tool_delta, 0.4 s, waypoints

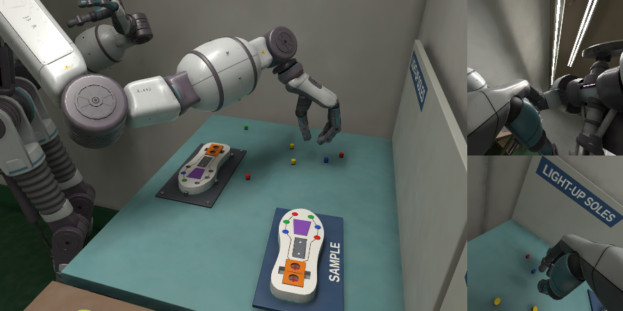R 219 442 926, 1 100 -1, 95 -1 -30, 16, tips 21 40 154, 34 76 155, 9 76 154. L -437 180 1163, -78 0 -63, -52 57 64, 119, tips 21 13 152, 30 -130 154, 6 -130 154. Base. Camera 525, 1 48 88, 100 -1 0

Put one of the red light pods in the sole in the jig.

R545565532499500500501t500500500i500500500m500501500 L500500500500500500500 B500500500
